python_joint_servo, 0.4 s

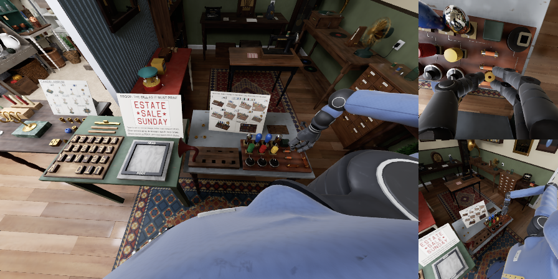R joints 85 102 -110 118 -67 -10 -148, 366 -693 147, 0 1 -100, -31 -95 -1, 12, tips 0 -18 176, 15 18 178, -15 15 177. Torso joints 853. Base. Head -20 54. Camera 120 -36 883, 55 -19 -81, -34 -94 -1
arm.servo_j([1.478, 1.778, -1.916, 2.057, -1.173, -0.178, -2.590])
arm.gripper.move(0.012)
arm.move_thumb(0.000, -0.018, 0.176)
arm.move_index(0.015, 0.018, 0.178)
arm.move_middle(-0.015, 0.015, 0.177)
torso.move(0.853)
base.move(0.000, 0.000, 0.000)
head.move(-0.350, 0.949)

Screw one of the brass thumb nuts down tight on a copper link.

arm.servo_j([1.453, 1.851, -1.960, 1.940, -1.093, -0.149, -2.797])
arm.gripper.move(0.000)
arm.move_thumb(0.000, -0.011, 0.173)
arm.move_index(0.015, 0.010, 0.175)
arm.move_middle(-0.015, 0.011, 0.176)
base.move(0.000, 0.000, 0.001)
